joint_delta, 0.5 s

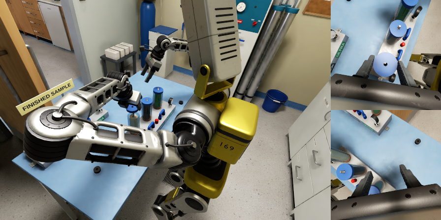R joints 98 66 -85 116 -82 72 1, 445 -205 224, 31 36 -88, 77 -64 0, 67. L joints 123 41 -111 124 -67 50 -2, 355 34 219, 9 -46 -88, -98 -20 0, 56. Torso joints 438. Base. Camera -17 498 717, 31 -69 -66, -88 -47 8

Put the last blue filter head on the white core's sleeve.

R500500500500500500500500 L491493495504487490503490 B500500500
